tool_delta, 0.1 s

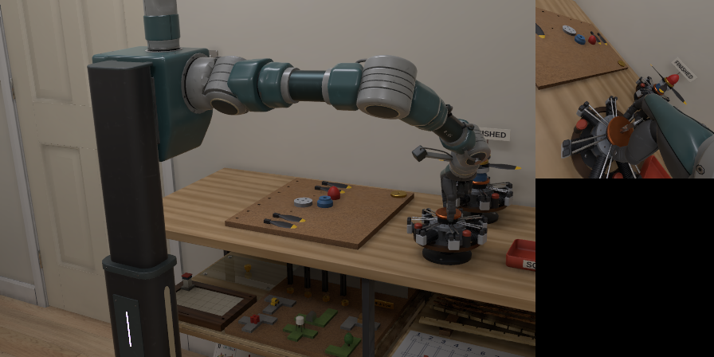R 400 578 1517, -3 100 6, 10 -6 99, 38, tips 15 9 124, 15 80 125, 6 45 63, -10 42 57, -22 41 52. Base. Camera 695, -1 30 95, 100 5 0

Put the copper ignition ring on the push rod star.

R502500500500500500501t500499500i500501500m500501500r500500500l501499501 B500500500
